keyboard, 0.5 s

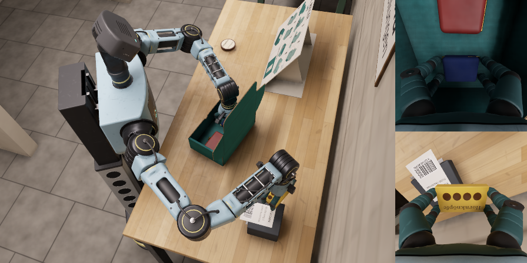R 153 1170 480, 0 100 0, 69 0 72, 83, tips 19 -48 131, 19 51 131, -19 51 131, -19 -48 131. L 6 1302 870, 0 100 0, -81 0 58, 69, tips 19 43 131, 19 -43 131, -19 -43 131, -19 42 131. Base. Camera 2119, -9 84 54, 99 10 0

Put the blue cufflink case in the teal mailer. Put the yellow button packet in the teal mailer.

R> x15 L> a2 r87 w3 k1 q1 z3 thumb 0 1 0 index 0 -1 0 middle 0 -1 0 ring 0 1 0
